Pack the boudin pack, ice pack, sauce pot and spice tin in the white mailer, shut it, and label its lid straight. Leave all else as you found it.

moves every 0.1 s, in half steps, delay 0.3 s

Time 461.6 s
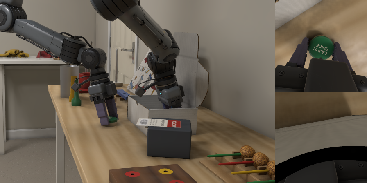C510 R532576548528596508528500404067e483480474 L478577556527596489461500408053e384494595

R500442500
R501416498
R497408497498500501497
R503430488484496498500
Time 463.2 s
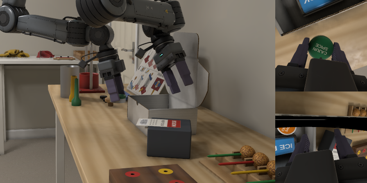C510 R534542531539585465546449428058e476485482 L486556559528596493477500403053e386495597

R511470447511472520500e449518483 L593498525500468500500
R519474462516472517500e458514502 L597498526501466498500
R526478474516474515500e470510525 L592498526501468498500
R535480487518474516500e487504546 L577498522501472498500
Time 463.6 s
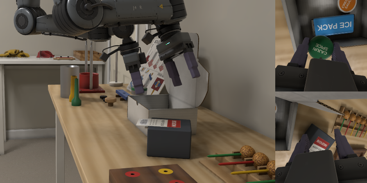C510 R535534515532591474570458442058e460492474 L507552565528596501506500400053e408495593

R540484497521474514500e502496559 L558498517501480498500
R543486504521476512500e515488565 L531500509501490498500
R541488508524478511500
R537490510523480509500
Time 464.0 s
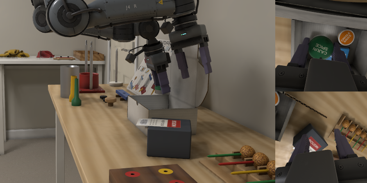C510 R543529512524597494585476452058e457492484 L525551569528596507527500404053e424492589

R528492510517484505500
R515496506510492503500
hold
R500500500
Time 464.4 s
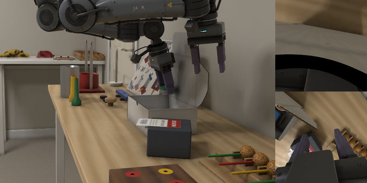C510 R551527514517598513592489463058e463488497 L526551570528596508528500404053e425492589

hold
hold
hold
L499526502
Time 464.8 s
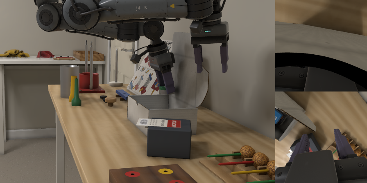C510 R551527514516598515593490463058e463487498 L526551570528596508528500404053e425492589

L499556502
L498576499
L500582500
L500568500
L500548500e513496498
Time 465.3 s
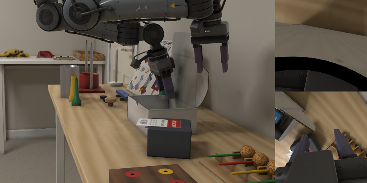C510 R551527514516598515593490463058e463487498 L526560570528596508528500404053e425491586

L500534500e513496506
L501526502500500500512e511496505
L500514500e508498502
Le502500501
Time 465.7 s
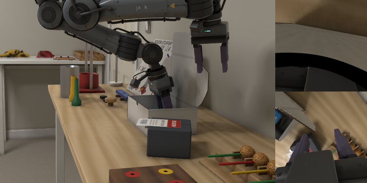C510 R551527514516598514593490463058e463487498 L526573570528596508528500404053e427490584

L500500500
hold
hold
hold
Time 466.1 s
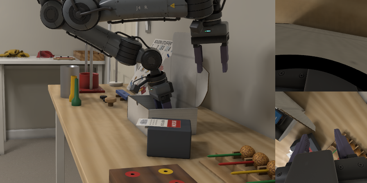C510 R551527514516598515593490463058e463487498 L526576570528596508528500404065e429490584

hold
L500470500
L500436500
L500414500
L497402503502500501493
L488406519502510501500
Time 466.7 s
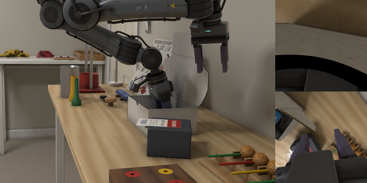C510 R551527514516598515593490463058e463487498 L526571570528596508528499404065e427491586

L476420539503522503500
L467440557505530505500
L465454563505534505500
L462460566505536505500
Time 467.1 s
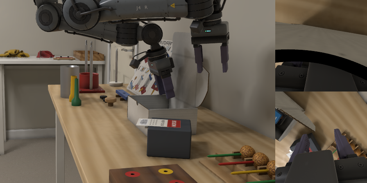C510 R551527514516598515593490463058e463487498 L525553571529596507525500403064e423492591

L462462566505536504500
L465462565505536504500
L472464563505536505500
L488466557505536504500
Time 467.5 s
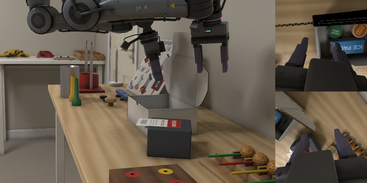C510 R551527514516598515593490463058e463487498 L517541585527596504500504400058e413494597

L504470551505536504500
L524474546505536504500
L543476539505534504500
L551480531503530503500
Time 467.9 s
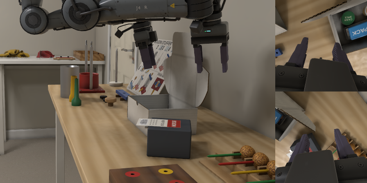C510 R551527514516598515593490463058e463487498 L511533598525597500472507404058e408495592

L547486524502524501500
L528494512502514501500
hold
hold
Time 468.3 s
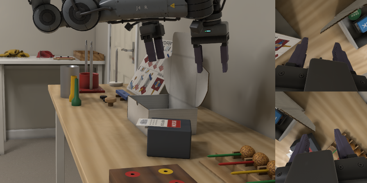C510 R551527514516598515593490463058e463487498 L519528607522598497448509415058e421493590

hold
R498502506499490502500 L502502494500508500500
R497506512499480504500 L503506488499518502500
R496508513497474503500e505496510 L506508485500524506500
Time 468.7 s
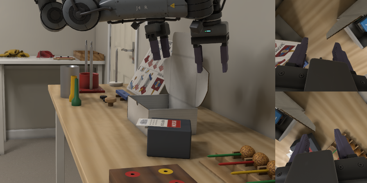C510 R551527514516598515593490463058e463487498 L522527609521598496442509419058e425492591

R494510515496470505500e508496509 L506510485500530506500
R495510517496470505500e510492509 L504510485500532506500
R494508519496468505500e510492507 L505508483500530506500
R493510517496468505500e512492508 L506508481500530506500
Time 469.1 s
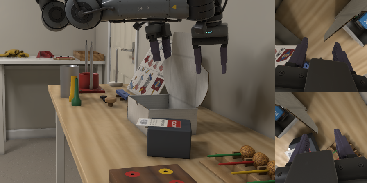C510 R551528516512598515597492476058e465486500 L523528607518598494433508426058e427491589

R495510517496468505500e514492508 L505510483500532506496
R495510517496468505500e513494504 L504510485500530506500
R493508517496470505496e510494503 L504508485500530506500
R496508513496474505500e510494501 L504508487498526506500
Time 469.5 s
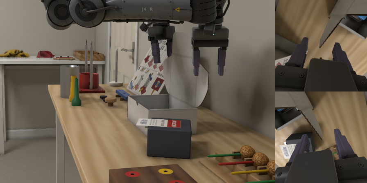C510 R549530520504599515600496501058e467485502 L524530603512599490417504445058e432489588

R497506510497480503500e510494501 L503506490499520504496
R498502506499488502500e506496502 L502502494
L501502498500502500496
R500502500500500500496
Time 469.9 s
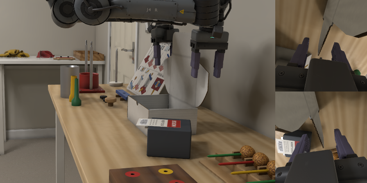C510 R548532524497599512597500524058e470483502 L525533600504599488406500465054e436487588

L500500500500500500496
R500500500500500500496
L500500500500500500496
R500500500500500500496
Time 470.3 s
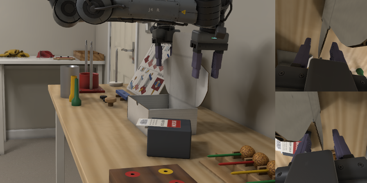C510 R548533524496599511596501529050e471483502 L526533599503599488405499469042e437487588

L500500500500500500496
R500500500500502500496
L500500500500500500496
R498500499500500500496
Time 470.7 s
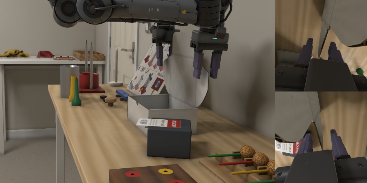C510 R548533524496599511596501529042e471483502 L526533599503599488405499469038e437487588

L500500500500500500496
R500500500500500500496
L500500500500500500496
R500500500500500500496
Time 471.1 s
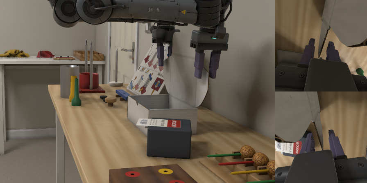C510 R548533524496599511596501528034e470483502 L526533599503599488405499469030e437487588

L500500500500500500496
R500500500500500500496
L500500500500500500496
R500500500500500500496
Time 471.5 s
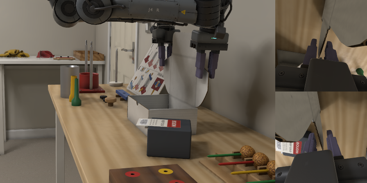C510 R548533524496599511596501528026e470483502 L526533599503599488405499469022e437487588

L500500500500500500496
R500500500500500500496
L500500500500500500497
R500500500500500500496
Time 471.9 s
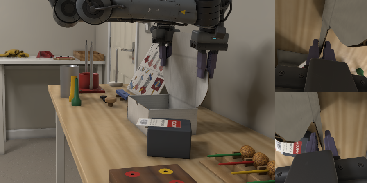C510 R548533524496599511596501528018e470483502 L526533599503599488405499469009e437487588

hold
R500500500500500500497
hold
R500500500500500500497
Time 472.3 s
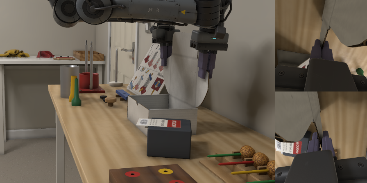C510 R548533524496599511596501528010e470483502 L526533599503599488405499469006e437487588

hold
hold
R500500500500500500506
hold
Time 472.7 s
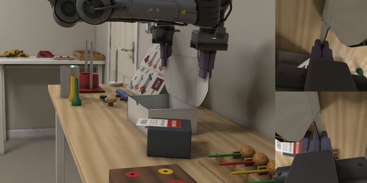C510 R548533524496599511596501528006e470483502 L526533599503599488405499469006e437487588

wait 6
Re489508495
Re482512489
Re482512489
Re483512487
Re485512487
Re487510488
